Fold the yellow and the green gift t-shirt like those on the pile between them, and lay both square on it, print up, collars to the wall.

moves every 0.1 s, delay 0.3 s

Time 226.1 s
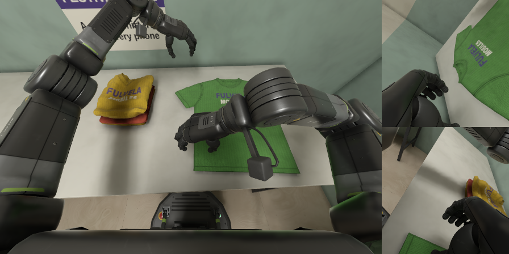C559 R506586284500600500401500515059t515510625i521584625m504584625r488584621l473587609e603568291 L493573383513596524401514498059t515490625i521416625m504416626r487416622l472414610e432550309 E500550

B500481497
B500491499
hold
hold
hold
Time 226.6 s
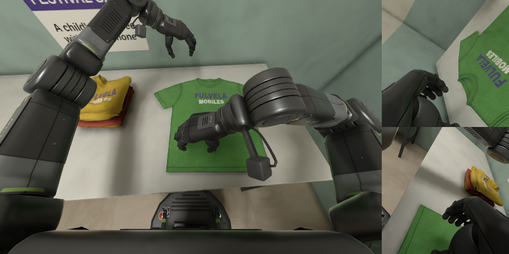C559 R505586284500600500401500515059t515510625i521584625m504584625r488584621l473587609e598568292 L493573383513596524401514498059t515490625i521416625m504416626r487416622l472414610e427550308 E500550

hold
hold
hold
hold
hold
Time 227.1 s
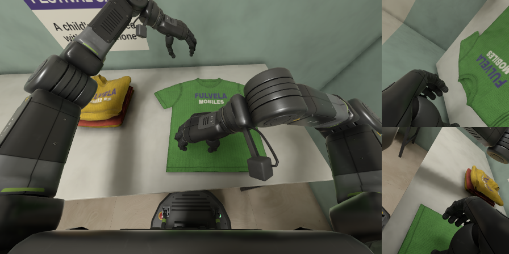C559 R506585284500600500401500515059t515510625i521584625m504584625r488584621l473587609e600568292 L493573383514596524401514498059t515490625i521416625m504416626r487416622l472414610e429550308 E500550

R498506498500499500500 L504510500500500501500
R498512497500498500500 L508521500499501503500
R498516496500498500500 L511528501499501504500
R498516496500498500500 L510527501499501504500
R497515496500497500500 L510526501499501503500
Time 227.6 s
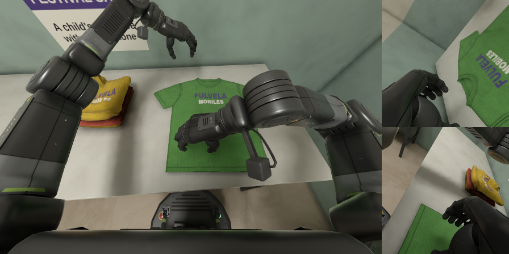C559 R505588283500600500401500514059t515510625i521584625m504584625r488584621l473587609e600570291 L495577383512596524401513499059t515490625i521416625m504416626r487416622l472414610e431551309 E500550

R497515496 L509526501499501503500
R497515496500498500500 L510526501500501503500
R497516496500498500500 L510526501500501504500
R497515497500497500500 L509525501499501504500
R497514497 L508523500499501503500
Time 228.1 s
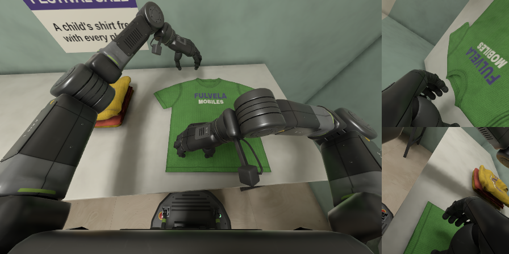C559 R504597282500600500401500510059t515510625i521584625m504584625r488584621l473587609e600576289 L500592385506597522400506501059t515490625i521416625m504416626r487416622l472414610e439556309 E500550

R498513497500498500500 L506520500500501502500
R498513497 L503516499
R499512497 L501514499500500501500
R499512498501499500500 L500513499
R499511498 L501511499
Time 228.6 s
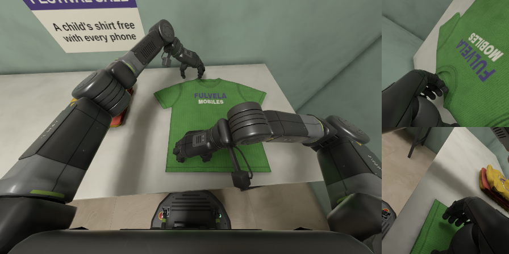C559 R503605281500600499400500506059t515510625i521584625m504584625r488584621l473587609e600581287 L504605385502598521400501502059t515490625i521416625m504416626r487416622l472414610e446559309 E500550

R499511498 L501511498500500501500
R499506499 L500506498
hold
L499499499
hold
